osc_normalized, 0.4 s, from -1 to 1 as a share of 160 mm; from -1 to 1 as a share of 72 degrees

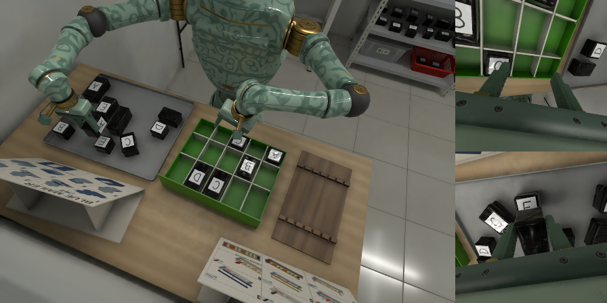R 631 -335 133, 0 12 -99, 15 -98 -12, 46. L 469 109 156, 0 -33 -94, -3 -94 33, 68. Base. Camera 937 265 880, -47 -15 -87, -37 93 4

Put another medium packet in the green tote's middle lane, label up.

[-0.152, 0.576, 0.110, 0.144, 0.003, -0.030, 0.22, 0.247, -0.234, 0.397, -0.267, 0.011, 0.016, -0.23, 0.000, 0.000, 0.000]
